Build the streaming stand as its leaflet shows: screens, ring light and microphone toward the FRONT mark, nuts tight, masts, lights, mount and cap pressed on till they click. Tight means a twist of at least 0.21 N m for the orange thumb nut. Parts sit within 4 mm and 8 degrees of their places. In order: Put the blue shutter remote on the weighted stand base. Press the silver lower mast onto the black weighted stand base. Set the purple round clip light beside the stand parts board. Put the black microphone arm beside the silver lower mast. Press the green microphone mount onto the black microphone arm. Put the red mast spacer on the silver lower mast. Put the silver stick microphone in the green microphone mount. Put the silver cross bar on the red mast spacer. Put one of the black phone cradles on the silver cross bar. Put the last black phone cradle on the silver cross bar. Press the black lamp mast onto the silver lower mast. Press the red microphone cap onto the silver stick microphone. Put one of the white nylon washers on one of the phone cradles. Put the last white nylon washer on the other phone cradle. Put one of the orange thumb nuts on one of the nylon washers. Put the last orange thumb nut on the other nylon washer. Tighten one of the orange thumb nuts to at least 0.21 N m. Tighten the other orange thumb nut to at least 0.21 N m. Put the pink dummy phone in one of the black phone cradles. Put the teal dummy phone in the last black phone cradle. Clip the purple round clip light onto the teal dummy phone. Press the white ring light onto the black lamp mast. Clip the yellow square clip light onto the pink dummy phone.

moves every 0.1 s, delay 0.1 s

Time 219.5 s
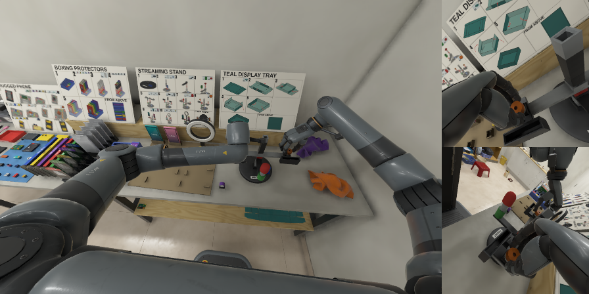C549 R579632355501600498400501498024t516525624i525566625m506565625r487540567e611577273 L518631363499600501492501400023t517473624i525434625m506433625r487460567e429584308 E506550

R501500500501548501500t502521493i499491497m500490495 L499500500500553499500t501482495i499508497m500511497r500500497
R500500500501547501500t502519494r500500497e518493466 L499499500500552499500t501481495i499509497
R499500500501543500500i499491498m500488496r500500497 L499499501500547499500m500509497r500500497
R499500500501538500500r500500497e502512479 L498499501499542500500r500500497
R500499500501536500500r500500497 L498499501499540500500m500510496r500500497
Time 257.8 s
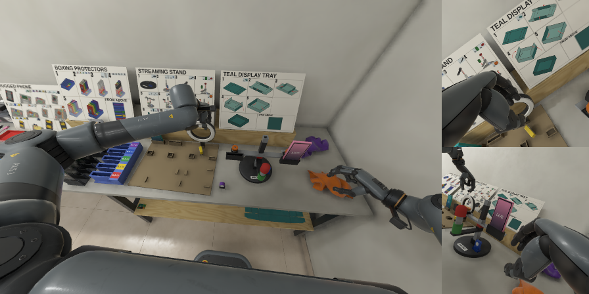C549 R608630315453581536480451585037t517520623i526573624m506573625r487540566e608589197 L481609380511599501487503401029t517476623i526431624m506431625r487460566e400565301 E506550

L445510519
L445510519500500502500
L444511519500500503500
L444510519500499503500e491492491
L444510519500499502500e494492495
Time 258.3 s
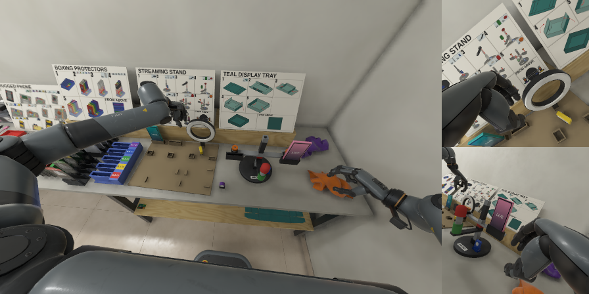C549 R608630315453581536480451585037t517520623i526573624m506573625r487540566e608589197 L450615391506600501486502401029t517476623i526431624m506431625r487460566e391561293 E506550

L445510519500500502500e496495496
L445510519500500503500e499499499
L447509518e501500502
L451509517500500502500e503500503
L457510515500500502500
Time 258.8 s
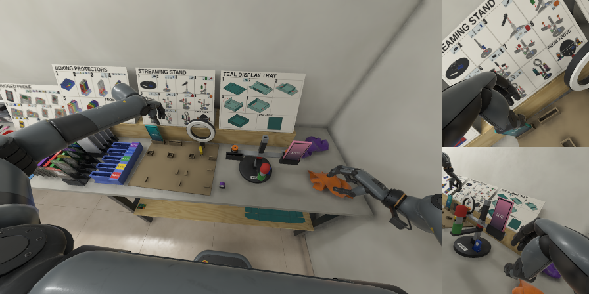C549 R608630315453581536480451585037t517520623i526573624m506573625r487540566e608589197 L420620402502600500486501401029t517476623i526431624m506431625r487460566e389559291 E506550

L463511513500500502500
L471512510
L480514507
L490513503501500501500
L497511500
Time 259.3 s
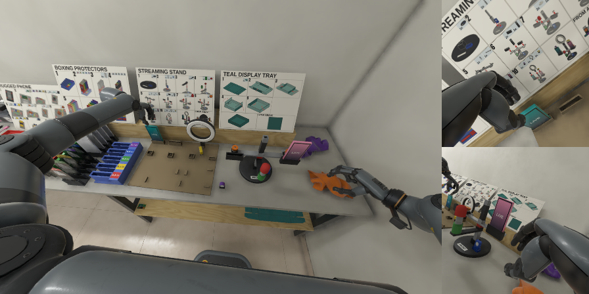C549 R608630315453581536480451585037t517520623i526573624m506573625r487540566e608589197 L404627407501600500486500401029t517476623i526431624m506431625r487460566e393562295 E506550

L500506499500499501500
L500502500
hold
hold
L500508500t500498500i500501500m500503500
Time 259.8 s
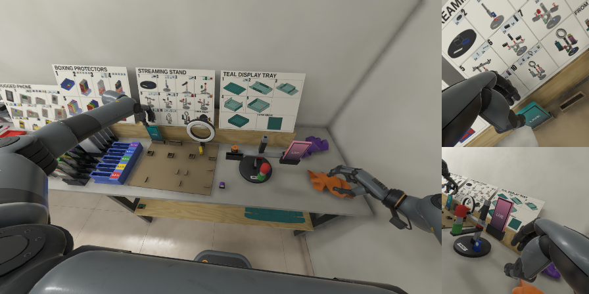C549 R608630315453581535480451585037t517520623i526573624m506573625r487540566e608589197 L403630407499600500487500401029t517476623i526431624m506431625r487460566e394563295 E506550

L500515499t500495500i500504500m500505500
L500518499m500505500
L500517500t500496500i500504500m500505500
L500512500501501500500t500497500i500504500m500505500
L500506500t500497500i500504500m500505500
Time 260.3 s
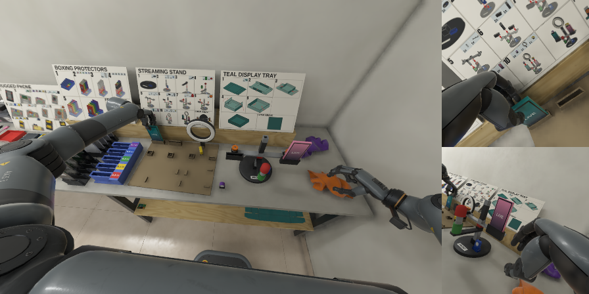C549 R608630315453581535480451585037t517520623i526573624m506573625r487540566e608589197 L403637407499600500486500401018t517471623i525435624m506437625r487460566e396567296 E506550

L500503500500500500500t500496500i500504500m500506500
Lt500496500i500504500m500506500
Lt500496500i500504500m500506500
Lt500496500i500504500m500506499
Lt500501500i500504500m500500499
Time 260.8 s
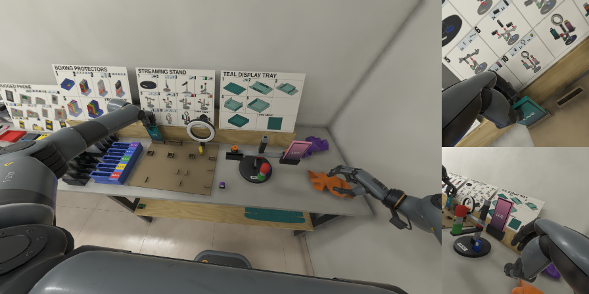C549 R608630315453581535480451585037t517520623i526573624m506573625r487540566e608589197 L403639408499600501486501401008t517467624i525441624m506444626r487460566e396568296 E506550

Li500504500
Li500504500
Li500505500
Lt501484495i500506497m500507497r500500499
Lt503470488i499512494m500513493r500500497
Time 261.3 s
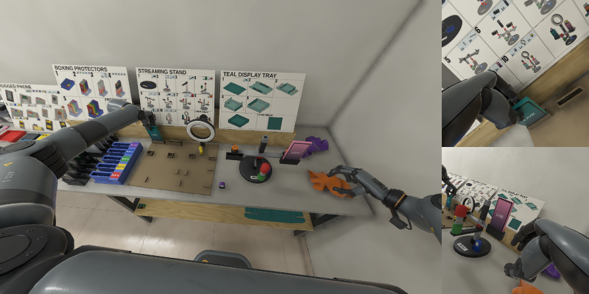C549 R608630315453581536480451585037t517520623i526573624m506573625r487540566e608589197 L403639408499600501486501401007t517469624i524446625m506444624r487460566e396568296 E506550

L500499499t506460480i499517491m500517490
L500493500t506463481r500500497
L501485500i499519491m500517490r500500497
L504475498
L509468495r500500497
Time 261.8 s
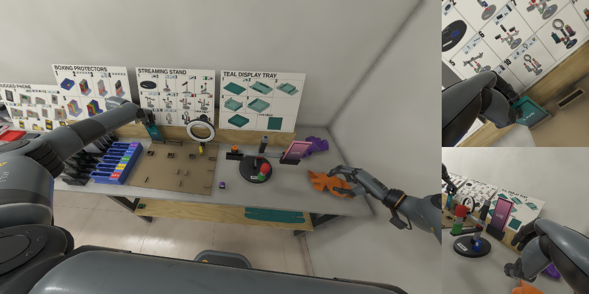C549 R608630315453581535480451585037t517520623i526573624m506573625r487540566e608589196 L404635407499600501486501401002t516464623i524445624m506446624r487460562e395567295 E506550

L522466489e486480489
L535468483r500499497
L545474478
L551480476
L553483475500499500500t506465482r500499499
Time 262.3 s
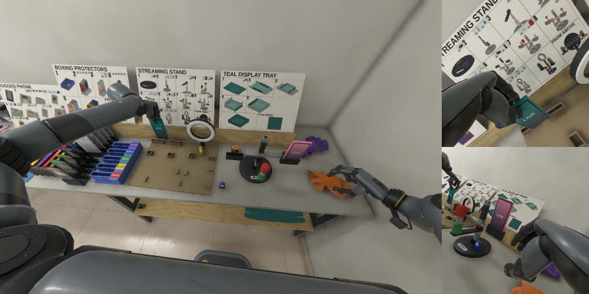C549 R608630315453581535480451585037t517520623i526573624m506573625r487540566e608589197 L421618399499600501486501401002t517464623i524445624m506446624r487459558e388558290 E506550

L552483475
L552484475
L553483475500500500500e504497506
L553483475
L552483475
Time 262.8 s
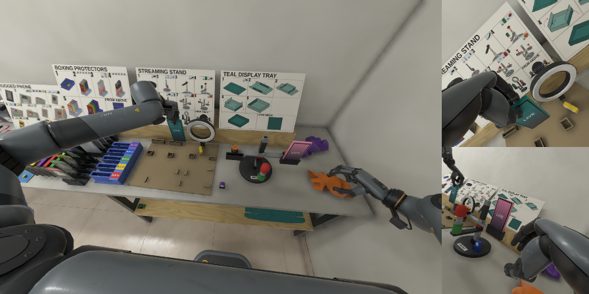C549 R608630315453581535480451585037t517520623i526573624m506573625r487540566e608589197 L450609385499600503488502401002t517464623i524445624m506446624r487458557e387556289 E506550

L552484475
L552483475500500500500
L552483475e520504521
L552483475500499500500e523502523
L552484475e527503524
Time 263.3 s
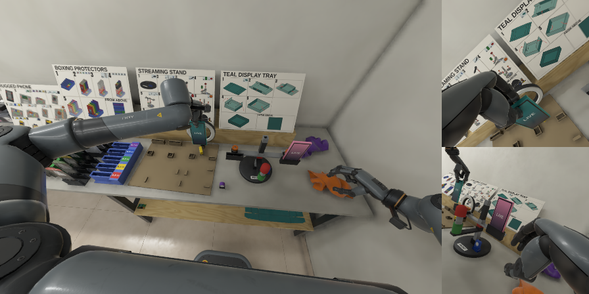C549 R608630315453581535480451585037t517520623i526573624m506573625r487540566e608589197 L479600370499600503488503401002t517464623i524445624m506446624r487458557e395559297 E506550

L552484475e532503525
L550484476500500501500e534502524
L546485477e536501522
L541488480500500500500e533499518
L536492483
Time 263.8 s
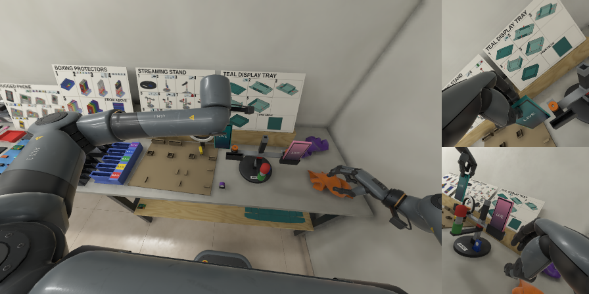C549 R608630315453581535480451585037t517520623i526573624m506573625r487540566e608589197 L506592357498600503489503401002t517464623i524445624m506446624r487458557e413560311 E506550

L528498486
L521504489
L511508494
L503509498
hold
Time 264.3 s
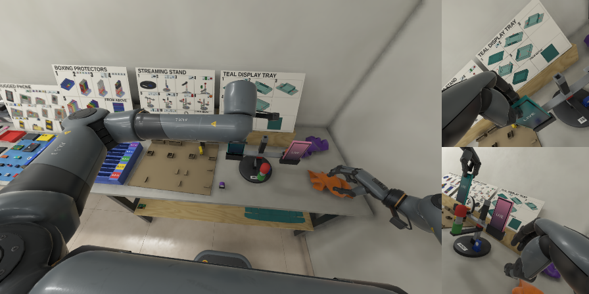C549 R608630315453581535480451585037t517520623i526573624m506573625r487540566e608589197 L517593351498600503489503401002t517464623i524445624m506446624r487458557e425561315 E506550

L499501500
hold
hold
L500502500502501500500
L500504500504502500500
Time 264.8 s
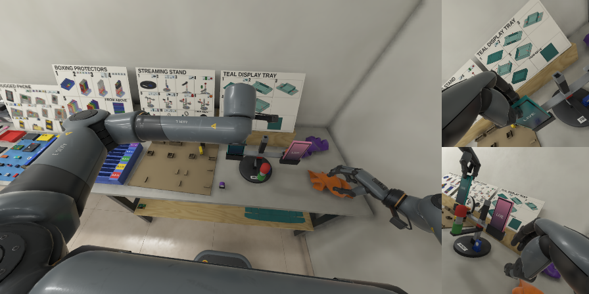C549 R608630315453581535480451585037t517520623i526573624m506573625r487540566e608589197 L517594351498600504489503401002t517464623i524445624m506446624r487458557e425562315 E506550

L499505499
L499505500
L500505500
L500505500
L500508500
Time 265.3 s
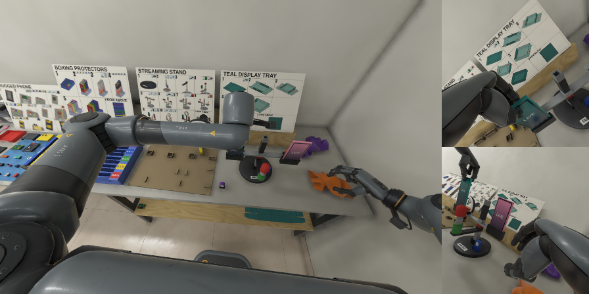C549 R608630315453581536480451585037t517520623i526573624m506573625r487540566e608589197 L517597351498600507487506401002t517464623i524445624m506446624r487458557e424563315 E506550

L500511500
L499512500
L499512500e499502499
L500510500t506465483i498520490m500518490r500499499
L500506500
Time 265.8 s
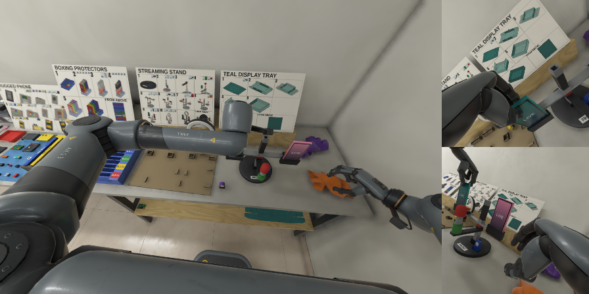C549 R608630315453581535480451585037t517520623i526573624m506573625r487540566e608589197 L517604352498600507487506401002t517464623i524445624m506446624r487458557e423565314 E506550

hold
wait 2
Lt503481493i499510495m500509495
Lt500500499i500501500m500501500
L500499500t500501500i500499500m500499500
L500498500t500501500i500498500m500498500
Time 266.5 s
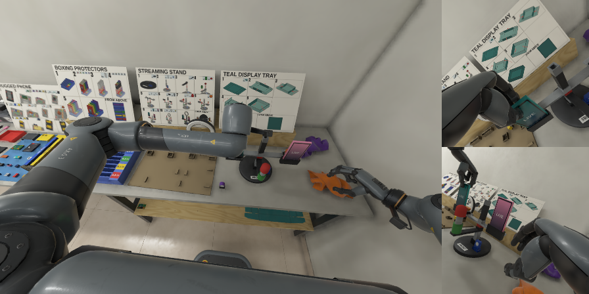C549 R608630315453581536480451585037t517520623i526573624m506573625r487540566e608589197 L517605352498600507487506401005t517466623i524444625m506445624r486457556e423566314 E506550

Lt500501500i500498500m500498500
L500498500t500501500i500497500m500497500
L500492500t500507500i501491500m500491500r500501504
L500486500t500512500i501486500m500486500r500503506
L499477499i501487500m500487500r500503507
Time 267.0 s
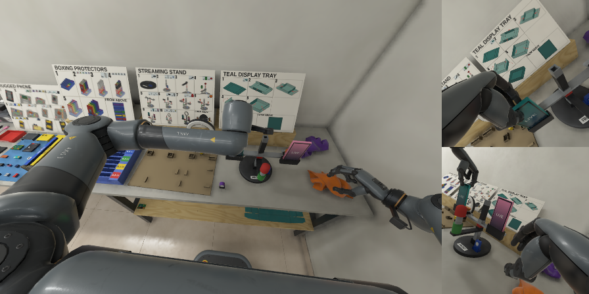C549 R608630315453581536480451585037t517520623i526573624m506573625r487540566e608589197 L517602352498600507487506401017t517471623i525438624m506438624r487458558e423565314 E506550

L496471495r500501505
L485481482499499500500m500496500r500500504
L475498470497498500500r500500503e477498491
L472519466497497499500
L474537469497498499500
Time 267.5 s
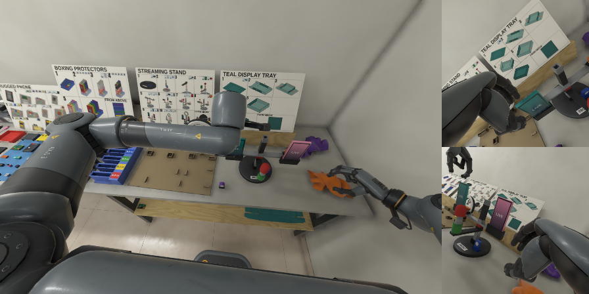C549 R608630315453581536480451585037t517520623i526573624m506573625r487540566e608589197 L510595342499600505489505401036t516480623i526427625m506427624r487460566e418562313 E506550

R500500500 L481550477497499500500
L489556485498499500500
L495559492499499500500e496521489
L499559497e500520492
L500557499e503522492
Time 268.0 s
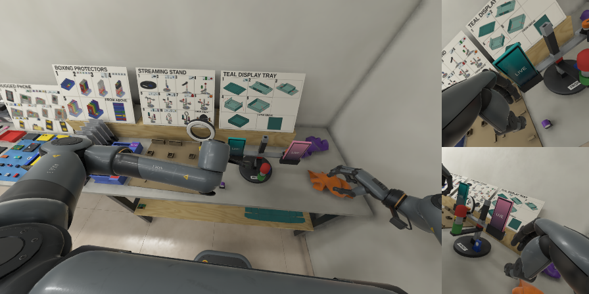C549 R608630315453581535480451585037t517520623i526573624m506573625r487540566e608589197 L502624333499600501492501400036t516480623i526427625m506427624r487460566e409573304 E506550

L500554499e504522491
L499547499e504518492
L500540499e504515493
L500533500e504513495
L500526500e504510496
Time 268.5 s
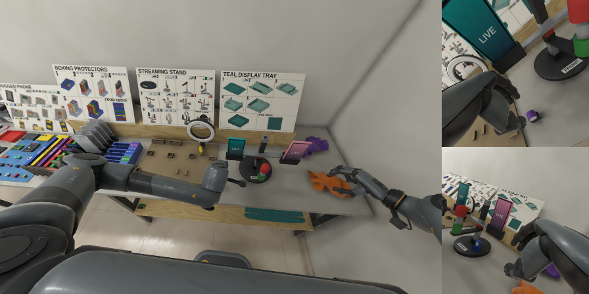C549 R608630315453581536480451585037t517520623i526573624m506573625r487540566e608589197 L502651333499600501491501400036t516480623i526427625m506427624r487460566e411584300 E506550

L500518500
L500512499
hold
L499501500
hold
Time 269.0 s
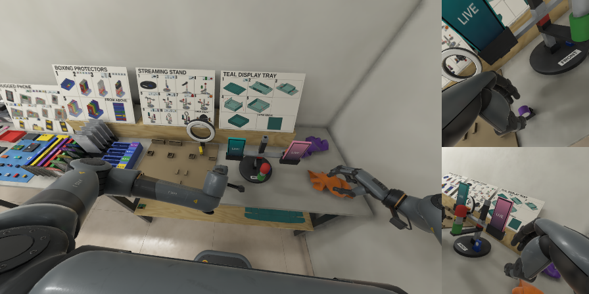C549 R608630315453581536480451585037t517520623i526573624m506573625r487540566e608589197 L502658333499600501491501400036t516480623i526427625m506427624r487460566e412588299 E506550

hold
L500507501t500497500i500502500m500502500
L500514501t500495500i500505500m500504500
L500517500m500504500
L500516500t500496500i500505500m500504500
L500511500t500497500i500505500m500504500
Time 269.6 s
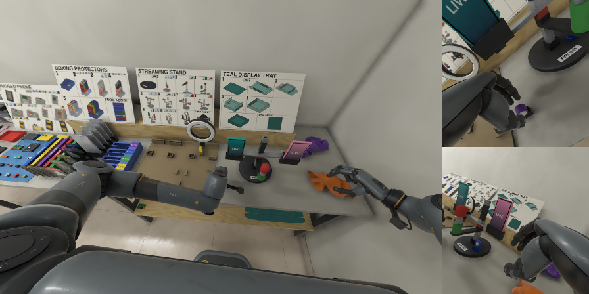C549 R608630315453581536480451585037t517520623i526573624m506573625r487540566e608589197 L502663333499600501491501400029t517476623i526431625m506430624r487460566e413590298 E506550

L500505500t500497500i500505500m500504500
L500502500t500497500i500505500m500504500
Lt500497500i500505500m500504500
Lt500497500i500505500m500504500
Lt500497500i500505500m500504500
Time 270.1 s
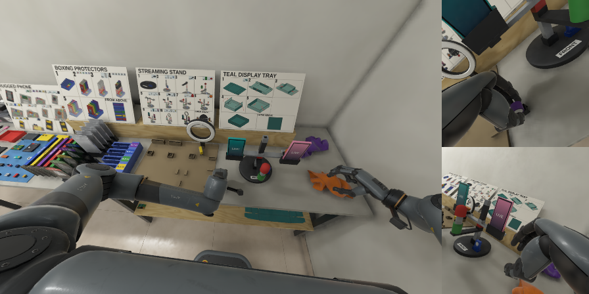C549 R608630315453581536480451585037t517520623i526573624m506573625r487540566e608589197 L502666334499600502491501400018t517472623i525438625m506436624r487460566e414591297 E506550

Lt500496500i500505500m500505500
Lt500501500i500500499m500505500
Lt501499500i500502499m500500499
Lt502484495i499508497m500505497r500500499
L500499500t504469488i499515495m500511494r500500497
